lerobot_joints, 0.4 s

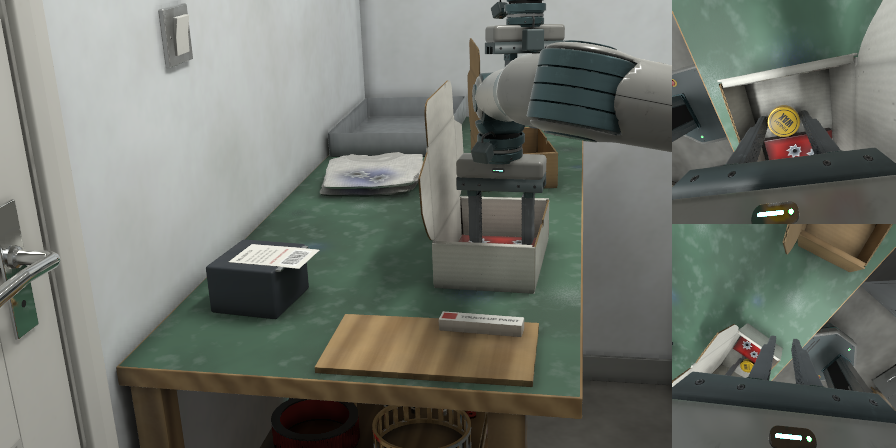R joints 129 46 -114 102 -59 83 -67, 573 -256 182, 1 14 -99, -90 -44 -7, 30. L joints 106 13 -106 93 -75 77 -19, 595 -6 19, 0 0 -100, 100 -10 0, 64. Torso joints 523. Base. Camera 499 1318 543, 25 -91 -32, -97 -24 -7
{"right_j1.pos": 128.8, "right_j2.pos": 46.4, "right_j3.pos": -114.5, "right_j4.pos": 102.0, "right_j5.pos": -59.2, "right_j6.pos": 83.3, "right_j7.pos": -66.6, "right_grip.pos": 23, "left_j1.pos": 105.8, "left_j2.pos": 13.4, "left_j3.pos": -105.9, "left_j4.pos": 93.4, "left_j5.pos": -75.4, "left_j6.pos": 77.4, "left_j7.pos": -19.4, "left_grip.pos": 50, "t1.pos": 523.5, "forward.pos": 0.0, "left.pos": 0.0, "turn_left.pos": 0.0}

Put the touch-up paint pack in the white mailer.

{"right_j1.pos": 128.9, "right_j2.pos": 46.4, "right_j3.pos": -114.5, "right_j4.pos": 102.1, "right_j5.pos": -59.2, "right_j6.pos": 83.3, "right_j7.pos": -66.5, "right_grip.pos": 23, "left_j1.pos": 108.1, "left_j2.pos": 13.4, "left_j3.pos": -105.1, "left_j4.pos": 92.9, "left_j5.pos": -73.0, "left_j6.pos": 78.8, "left_j7.pos": -20.2, "left_grip.pos": 50, "t1.pos": 523.7, "forward.pos": -0.1, "left.pos": 0.0, "turn_left.pos": 0.0}
